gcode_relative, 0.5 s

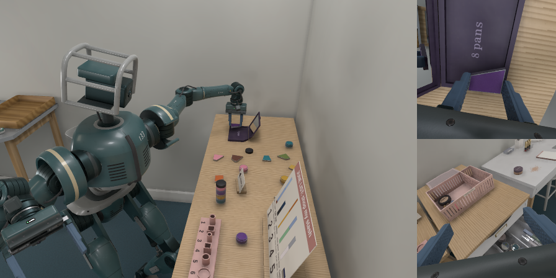R 376 -398 273, 88 -7 -46, -8 -100 0, 110. L 45 777 37, 0 0 -100, -89 -45 0, 50. Base. Camera 908 -534 831, -55 67 -50, 78 63 -1

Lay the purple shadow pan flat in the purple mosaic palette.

T2 G91 G1 X-0.3 Y0.2 Z-4.2 A-0.3 B0.4 C-0.5 S46.5
